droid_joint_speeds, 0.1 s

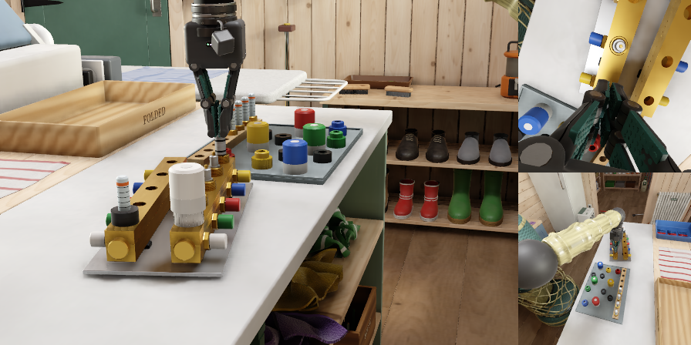R joints 123 15 66 96 -59 -75 -24, 697 101 112, -1 0 -100, 100 6 -1, 3. Torso joints 502. Camera 471 1144 350, 15 -95 -28, -99 -15 -2

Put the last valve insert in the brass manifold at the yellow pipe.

[-0.03, -0.01, -0.04, 0.02, -0.03, 0.06, 0.01, 1.00, 0.000]
